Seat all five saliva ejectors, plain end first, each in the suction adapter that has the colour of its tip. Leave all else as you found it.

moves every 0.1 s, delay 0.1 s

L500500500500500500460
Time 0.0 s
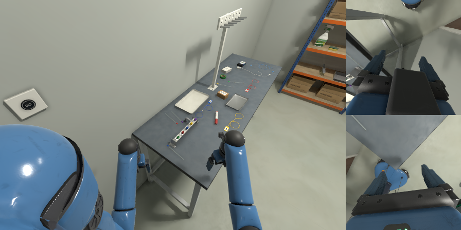C545 R559681343495600506597503524094e558643263 L459693341502600504402503482094e461657263 E528544

L501501502500497500460
L503502505499492499460
L507504510498482497460
L511507517496471496460
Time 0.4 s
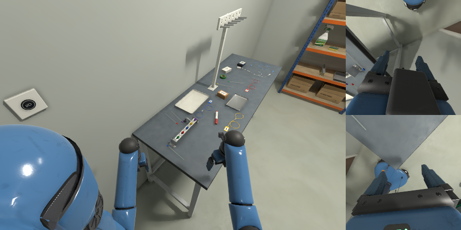C545 R559681343495600506597503524094e558643263 L461694344504600502406505467060e461657265 E528544

L514508522494463496500
L516508523493459496500
L517507523493457496500
L517506523492456497500
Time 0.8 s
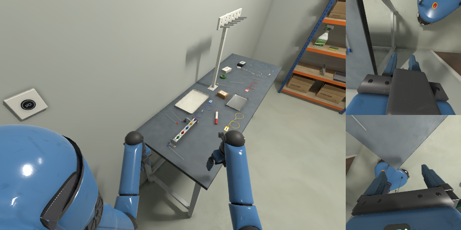C545 R559681343495600506597503524094e558643263 L468697353510599496441503419034e461656277 E528544

L518504522490457498500
L518503521489457499500
L518502521489457500500
L519501520489457500500
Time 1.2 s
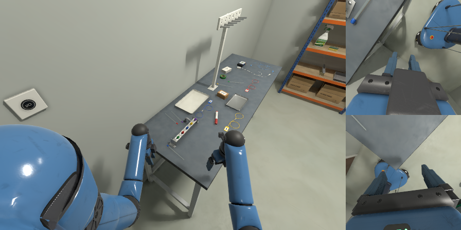C545 R559681343495600506597503524094e558643263 L476699363517598489503489401034e462653290 E528544

L520499519488457501500
L520498518486457502500
L520496518485457503500
L520495517485457504500
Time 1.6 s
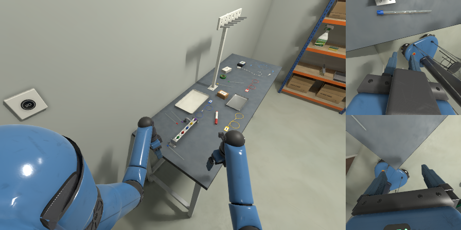C545 R559681343495600506597503524094e558643263 L484699371523596482562471427034e464649303 E528544

L521494516485458505500
L521494515484458506500
L521492514483458507500
L521491512482459507500
